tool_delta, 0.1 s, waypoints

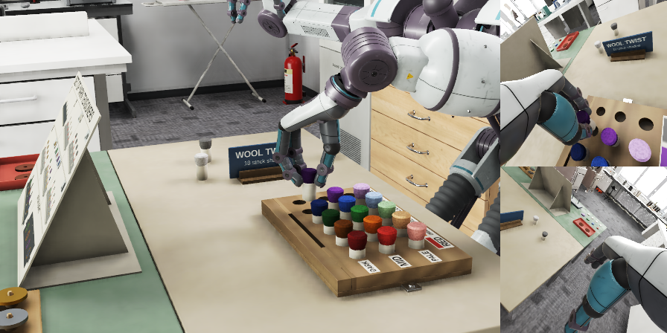R 19 210 2045, 0 100 0, -83 0 -55, 119, tips 21 -14 152, 30 130 154, 6 130 155. L 92 421 1272, 0 100 2, 88 1 -47, 16, tips 21 -38 153, 34 -73 155, 9 -74 154. Base. Camera 1366, -1 30 95, 100 4 0

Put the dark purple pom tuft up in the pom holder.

R500500500t500500500i500500500m500500500 L493502504499499499487t502491498i499506498m500503499 B500500500
